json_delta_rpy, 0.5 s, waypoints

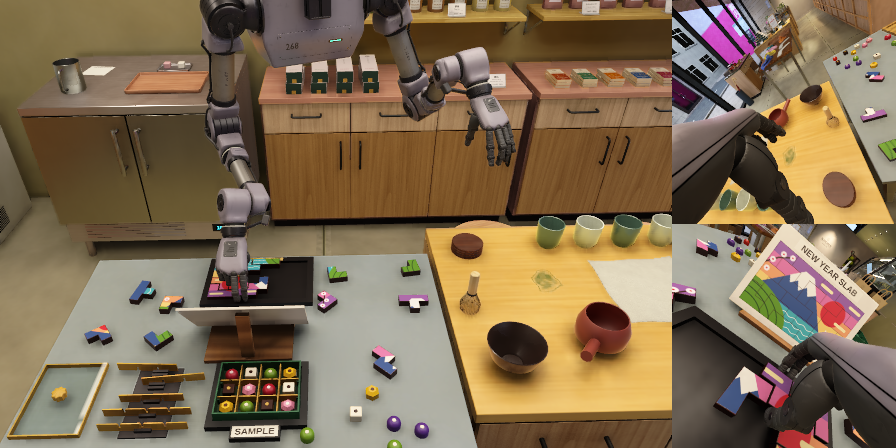R 363 -329 29, 0 1 -100, 93 -37 0, 49, tips 16 14 124, 23 78 126, 5 78 126, -12 43 56, -28 40 51. L 419 321 311, 0 0 -100, -100 0 0, 96, tips 15 12 123, 26 -105 124, 5 -106 125, -16 -106 122, -40 -102 103. Base. Camera 1419 -512 953, -76 32 -57, 40 92 -1

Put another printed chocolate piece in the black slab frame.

{"right": {"position": {"x": 0.2, "y": 0.1, "z": 10.9}, "rotation": {"roll": -0.7, "pitch": 0.2, "yaw": -0.5}, "grip": 0.57, "thumb": {"thumb_x": 0.1, "thumb_y": -3.0, "thumb_z": 0.0}, "index": {"index_x": 0.0, "index_y": 3.3, "index_z": 0.0}, "middle": {"middle_x": 0.0, "middle_y": 2.5, "middle_z": 0.0}, "ring": {"ring_x": 0.0, "ring_y": -1.5, "ring_z": 4.5}, "little": {"little_x": 0.5, "little_y": -2.0, "little_z": 4.0}}, "base": {"forward": 0.0, "left": 0.5, "turn_left": 0.0}}
